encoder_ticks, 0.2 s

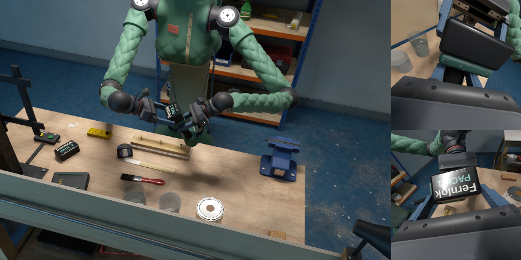R joints 58 4 -30 76 -82 94 -63, 850 144 307, -36 84 -40, 88 45 15, 110. L joints 52 49 -42 106 -89 54 -22, 849 185 263, 41 -78 -47, -88 -47 0, 43. Torso joints 726. Camera 1868 444 1217, -72 -13 -68, -24 97 6
2713,2094,1706,2915,1114,3122,1326,110,2644,2605,1575,3255,1040,2658,1793,43,726

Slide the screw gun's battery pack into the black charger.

2711,2094,1705,2918,1113,3119,1327,110,2648,2605,1575,3253,1047,2666,1801,33,726
